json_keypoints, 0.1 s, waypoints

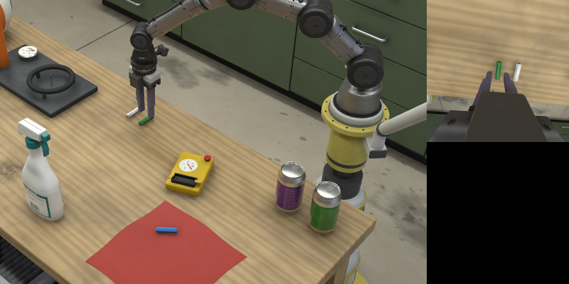R 547 -126 42, 0 0 -100, 71 -70 0, 26. Camera 517 1389 1235, -8 -75 -65, -100 8 2
{"arm": {"points": [547.3, -126.3, 161.9, 531.0, -110.4, 41.8, 563.8, -142.6, 41.9]}}

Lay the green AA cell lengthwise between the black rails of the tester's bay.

{"arm": {"points": [547.7, -126.2, 160.0, 531.5, -109.5, 40.0, 563.8, -142.2, 39.9]}}
